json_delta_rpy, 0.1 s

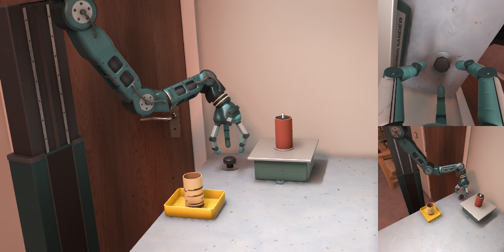R 310 419 954, 1 0 -100, -100 -8 -1, 69, tips 0 -43 153, 37 22 152, -37 21 152. Base. Camera 1188 -1131 1570, -53 80 -28, 84 53 -8

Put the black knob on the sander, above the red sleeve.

{"arm": {"position": {"x": 0.3, "y": -1.9, "z": -10.7}}}
